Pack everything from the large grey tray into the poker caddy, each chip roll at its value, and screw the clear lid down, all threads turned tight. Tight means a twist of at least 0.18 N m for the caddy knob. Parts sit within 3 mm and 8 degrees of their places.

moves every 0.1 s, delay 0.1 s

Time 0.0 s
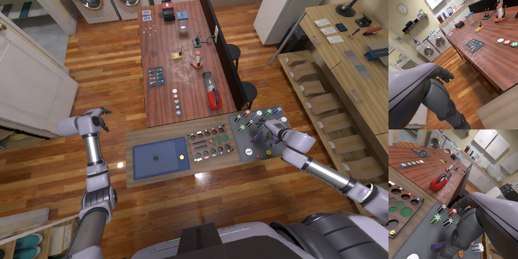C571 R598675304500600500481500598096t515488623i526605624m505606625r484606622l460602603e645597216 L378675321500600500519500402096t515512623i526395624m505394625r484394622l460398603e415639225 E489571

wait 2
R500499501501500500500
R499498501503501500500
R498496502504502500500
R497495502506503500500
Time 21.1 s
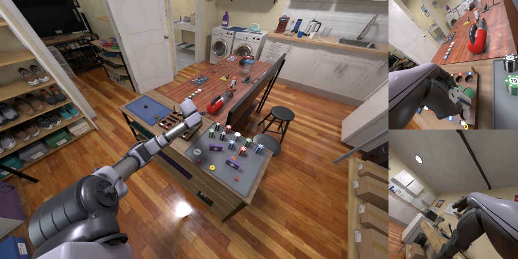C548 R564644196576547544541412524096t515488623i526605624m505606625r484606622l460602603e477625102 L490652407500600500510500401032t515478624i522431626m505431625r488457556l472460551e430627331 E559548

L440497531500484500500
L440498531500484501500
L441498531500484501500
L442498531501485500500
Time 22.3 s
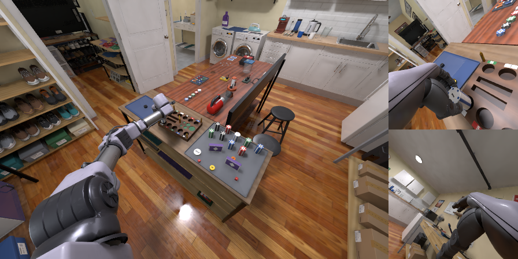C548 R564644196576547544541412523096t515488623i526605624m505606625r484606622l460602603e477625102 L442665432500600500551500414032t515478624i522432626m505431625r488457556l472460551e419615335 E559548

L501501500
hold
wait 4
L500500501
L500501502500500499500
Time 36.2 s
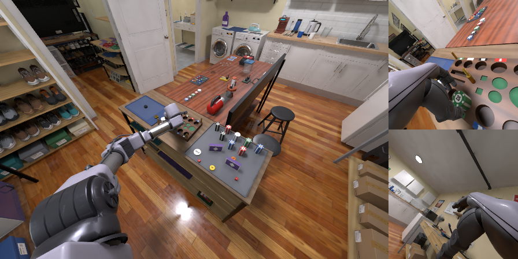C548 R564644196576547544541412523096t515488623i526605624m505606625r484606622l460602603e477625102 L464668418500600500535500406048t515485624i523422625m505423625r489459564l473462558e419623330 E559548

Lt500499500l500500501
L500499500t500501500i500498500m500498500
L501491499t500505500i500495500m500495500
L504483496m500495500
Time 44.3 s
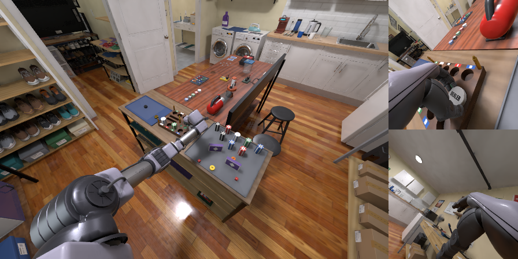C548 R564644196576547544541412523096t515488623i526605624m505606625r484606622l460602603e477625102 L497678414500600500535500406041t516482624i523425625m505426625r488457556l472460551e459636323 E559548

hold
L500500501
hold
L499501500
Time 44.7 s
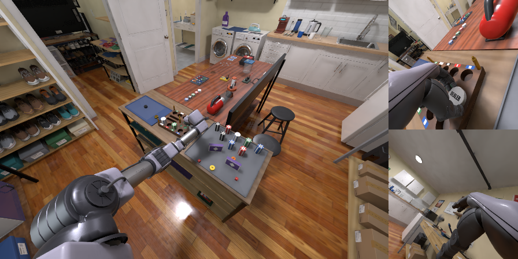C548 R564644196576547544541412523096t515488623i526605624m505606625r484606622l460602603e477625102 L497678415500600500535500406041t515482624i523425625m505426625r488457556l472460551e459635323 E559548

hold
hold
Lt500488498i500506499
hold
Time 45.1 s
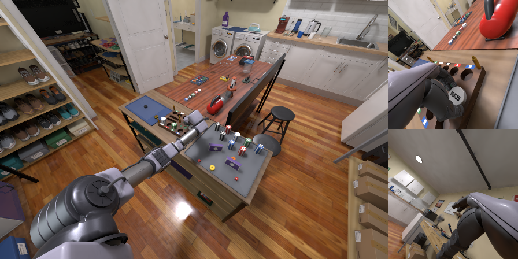C548 R564644196576547544541412523096t515488623i526605624m505606625r484606622l460602603e477625102 L497678415500600500535500406041t515482624i523425625m505426625r488457556l472460551e459635323 E559548

Lt500491499i500504500m500504499
L500499500t500497500i500501500m500502500
Lt501500500i500499500m500499500
Lt501501500
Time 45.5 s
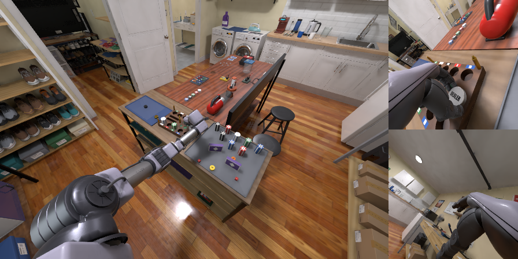C548 R564644196576547544541412523096t515488623i526605624m505606625r484606622l460602603e477625102 L497678415500600500535500406043t515483624i523424625m505425626r488457556l472460551e459635323 E559548

Li500499500m500499500
Lt500501500i500499500m500499500
Lt500503500i500497500m500497500
Lt500505500i500495500m500494500r500502504l500502503
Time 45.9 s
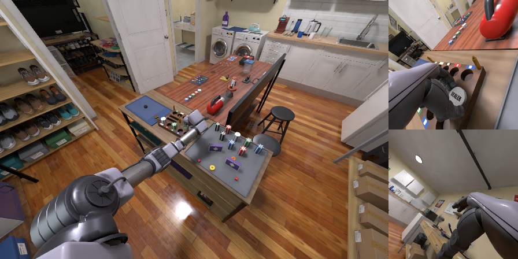C548 R564644196576547544541412523096t515488623i526605624m505606625r484606622l460602603e477625102 L497678415500600500535500406047t515484624i523422625m505423626r488457556l472460551e459635323 E559548

L500499500r500503506l500501504
L500494500r500503507l500501504
L500489500i500499500r500501506l500501505
L500490500
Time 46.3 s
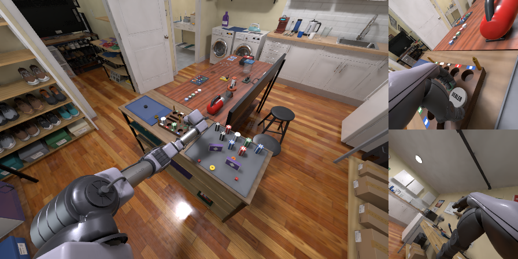C548 R564644196576547544541412523096t515488623i526605624m505606625r484606622l460602603e477625102 L497676414500600500535500406055t515488624i524418625m505418626r489461563l473461556e458635324 E559548

Ll500501503
hold
Lr500500501
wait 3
L502492498500501500500t500496500i500503500m500504500
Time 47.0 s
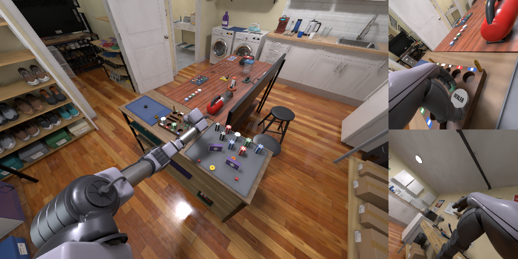C548 R564644196576547544541412523096t515488623i526605624m505606625r484606622l460602603e477625102 L497675414500600500535500406055t515488624i524418625m505418626r489460566l473462559e458635324 E559548

L506485493500503500500t500493500i499507500m500507500
L517483481500508500500t500490500i499510500m500510500
L528489468500513500500t500490500i499510500m500505500
L538494456499517500500t500497500i500505500m500506500
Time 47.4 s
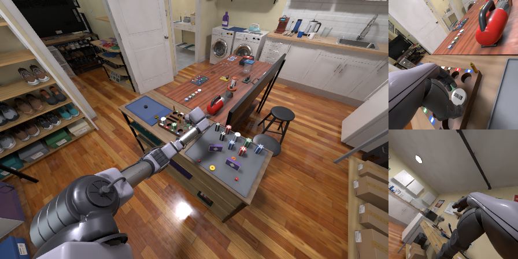C548 R564644196576547544541412523096t515488623i526605624m505606625r484606622l460602603e477625102 L503669407500600501525501403036t515479624i523428625m505427626r489460566l473462559e457638321 E559548

L543495450499520500500t500498500i500503500
L545495448499521500500t500501500m500501500
L545495448500521500500t500495499i500503499m500502499r500499499l500500499
L545495449500520500500t500499500i500501500m500501500r500499500l500500501
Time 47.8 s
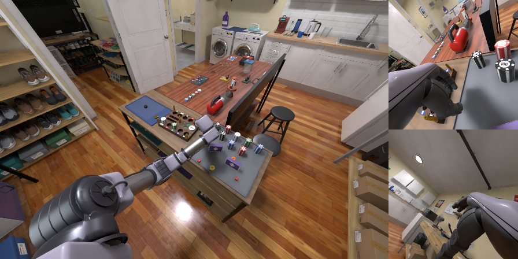C548 R564644196577547544541412523096t515488623i526605624m505606625r484606622l460602603e477625102 L520667387500600501497501400031t515477624i522431625m505430625r489460566l473462559e462645309 E559548

L546495449499521500500t500499500m500502500l500500501
L546495448499521500500t500496500i500502500m500503499r500500499l500500499
L544495449499521500500t500501500i500499500m500500499r500501500l500501500
L545495448499521499500t500500501i500499500m500499500l500501500
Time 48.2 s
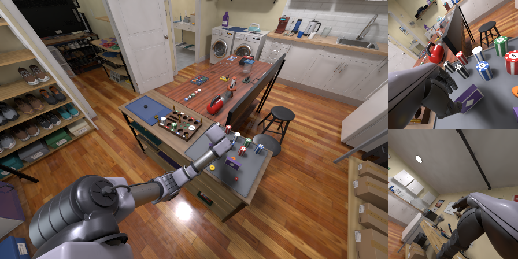C548 R564644196577547544541412523096t515488623i526605624m505606625r484606622l460602603e477625102 L538665365499600500468500405026t515474624i522433625m505433624r489460565l473462559e474650294 E559548

L545495449499521499500r500500501l500500501
L541497454500519500500
L537501458500517500500
L524510472500511500500
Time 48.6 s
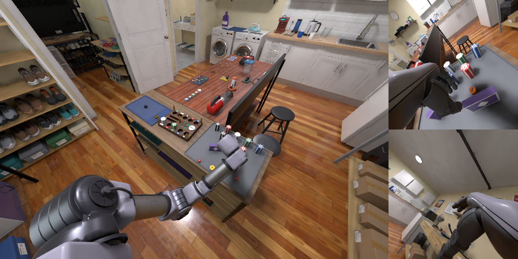C548 R564644196577547544541412523096t515488623i526605624m505606625r484606622l460602603e477625102 L555663345500600500443500418029t515475625i522431625m505431625r489460566l473463560e485649278 E559548

L511515487500505500500
L503512496499502500500
hold
L500501500
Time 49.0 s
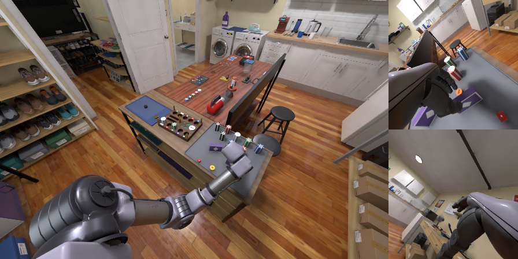C548 R564644196576547544541412523096t515488623i526605624m505606625r484606622l460602603e477625102 L558668342500600500439500421029t515475625i522431625m505431625r489460566l473463560e486649275 E559548

hold
hold
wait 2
L499505501500501500500
L498511501500502500500
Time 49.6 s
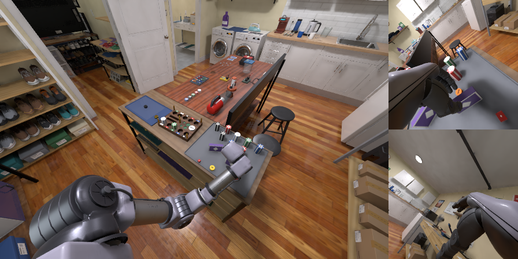C548 R564644196576547544541412523096t515488623i526605624m505606625r484606622l460602603e477625102 L558668342500600500439500421029t515475625i522431625m505431625r489460566l473463560e485650275 E559548

L497515501500502500500
L498514500
L500509500
hold
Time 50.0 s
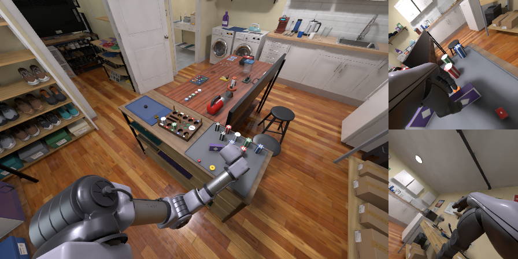C548 R564644196576547544541412523096t515488623i526605624m505606625r484606622l460602603e477625102 L557674342500600500437500422029t515475625i522431625m505431625r489460566l473463560e483651275 E559548

hold
hold
Lt500496499i500501500m500501500
Lt500493499i500504500m500504500
hold
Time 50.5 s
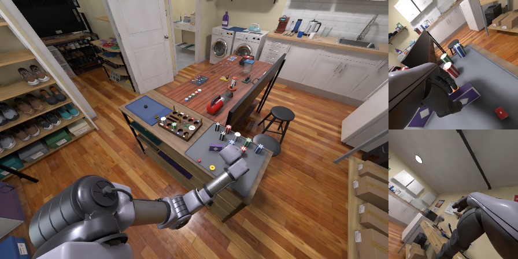C548 R564644196576547544541412523096t515488623i526605624m505606625r484606622l460602603e477625102 L558674342500600500437500422024t515472624i522433625m505433625r489460566l473463560e483651275 E559548

Lt500496500i500504500m500505500
Lt500497500i500504500m500505500
Li500504500m500505500
Lt500501500i500505500m500505500
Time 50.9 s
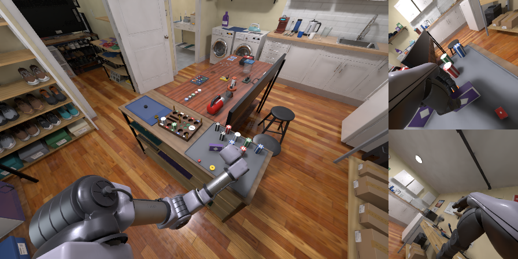C548 R564644196576547544541412523096t515488623i526605624m505606625r484606622l460602603e477625102 L558674342500600500437500422016t515468624i522437625m505438625r489460566l473463560e483651275 E559548

Lt500498500i500501500m500501500
Lt501490497i500503499m500503498r500500498l500500498
Lt501483495i500505498m500505497r500500497
L499499500t501482494i499507497m500507496r500500497l500500497
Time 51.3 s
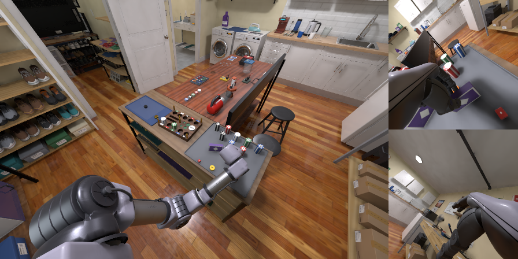C548 R564644196576547544541412523096t515488623i526605624m505606625r484606622l460602603e477625102 L558674342500600500437500422014t515467624i522438625m505439625r489460564l473462558e483651275 E559548

L500492501i499508498m500508497r500500497
L499482502t502484495r500500497l500500498
L497469505i499508498r500500497l500500498
L493460511500498500500i499509497r500500497l500500498
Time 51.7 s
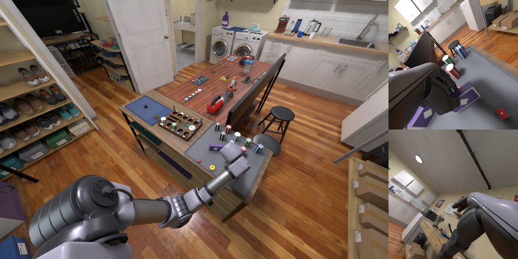C548 R564644196576547544541412523096t515488623i526605624m505606625r484606622l460602603e477625102 L557667343500600500437500422013t515467624i522438626m505439625r489460561l473462556e484650277 E559548

L486458523500495500500
L479463534500493500500r500499497l500499498
L472474543500492500500
L467483549500491500500
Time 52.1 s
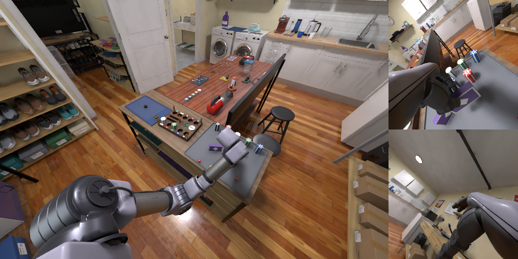C548 R564644196576547544541412523096t515488623i526605624m505606625r484606622l460602603e477625102 L548652358500600500446500416013t515467624i522439625m505439625r488459557l473462553e483647291 E559548

L465488552500490501500r500499499l500499498
L464489555500489500500
L465489555500489500500
L465489554500490500500
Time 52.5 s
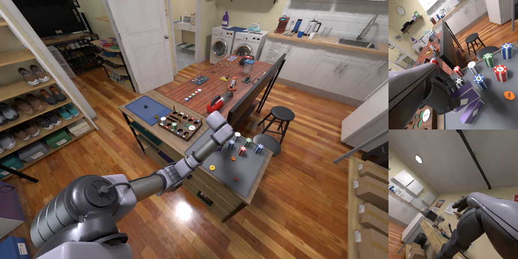C548 R564644196576547544541412523096t515488623i526605624m505606625r484606622l460602603e477625102 L535648377500600499457499410013t515467624i522439625m505439625r488458556l472461551e472642310 E559548

L465489553501490500500
L464489554501490500500
L464489554501489500500
L464489553501489500500
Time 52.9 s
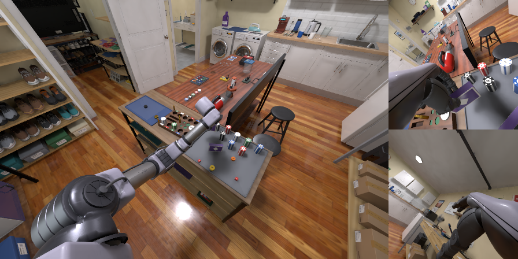C548 R564644196576547544541412523096t515488623i526605624m505606625r484606622l460602603e477625102 L521644400500600500471500404013t515467624i522439625m505439625r488458556l472461551e462633325 E559548

L463490551501491500500
L459491550500494500500
L454492546
L451494540501501500500
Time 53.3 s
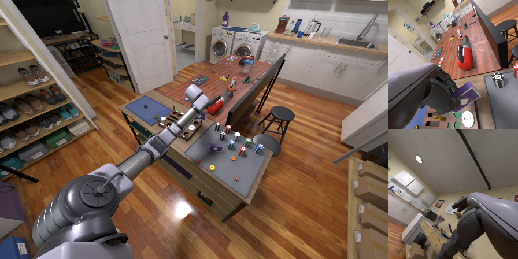C548 R564644196576547544541412523096t515488623i526605624m505606625r484606622l460602603e477625102 L505640420500600499480499402013t515467624i522439625m505439625r488458556l472461551e454622335 E559548

L446496534501505500500
L443498528501510500500
L438499523501514500500
L437502517501517500500
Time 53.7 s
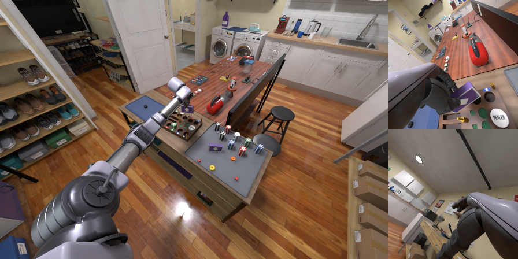C548 R564644196576547544541412523096t515488623i526605624m505606625r484606622l460602603e477625102 L482639433500600500468500405013t515467624i522439625m505439625r488458556l472461551e434612341 E559548

L441508511500518500500
L448515508500517500500
L461523506500513500500
L473530504500509499500
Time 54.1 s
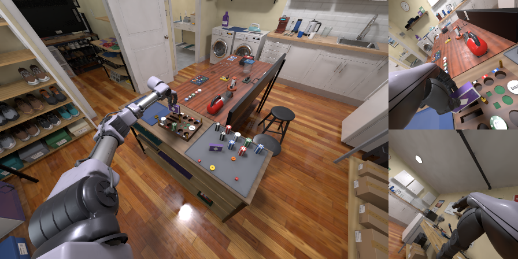C548 R564644196576547544541412523096t515488623i526605624m505606625r484606622l460602603e477625102 L459646437500600500446500416013t515467624i522439625m505439625r488458556l472461551e416599341 E559548

L484535502500506499500
L492533501
L497530500
L499527500
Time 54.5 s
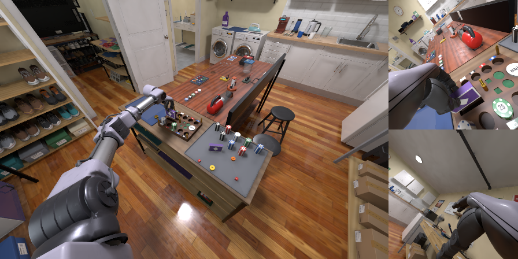C548 R564644196576547544541412523096t515488623i526605624m505606625r484606622l460602603e477625102 L456658438501600500443500418013t515467624i522439625m505439625r488458556l472461551e418604340 E559548

L500520500
L501514500
L500507500
hold
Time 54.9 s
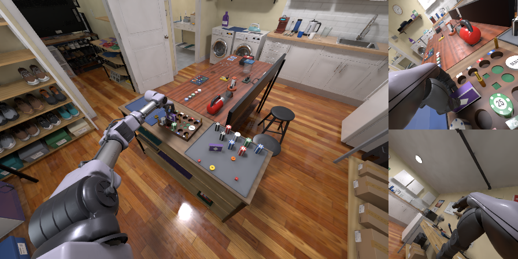C548 R564644196576547544541412523096t515488623i526605624m505606625r484606622l460602603e477625102 L456664437500600500443500418013t515467624i522439625m505439625r488458556l472461551e421608340 E559548

hold
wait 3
L500499500500501500500
hold
hold
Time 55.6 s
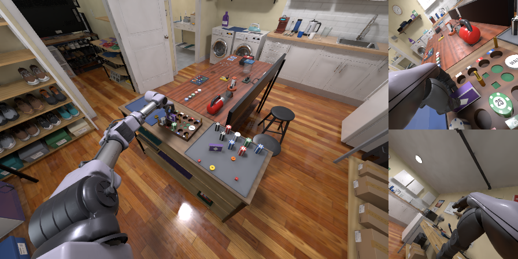C548 R564644196576547544541412523096t515488623i526605624m505606625r484606622l460602603e477625102 L456664437500600500443500418013t515467624i522439625m505439625r488458556l472461551e421608340 E559548

hold
L500500501500501500500
L499500502500502500500
L499501503500502500500
L499501502500502500500
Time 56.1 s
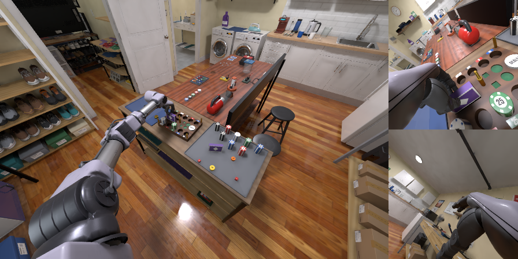C548 R564644196576547544541412523096t515488623i526605624m505606625r484606622l460602603e477625102 L456664438500600500441500419013t515467624i522439625m505439625r488458556l472461551e423608340 E559548

hold
hold
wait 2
L500499501
hold
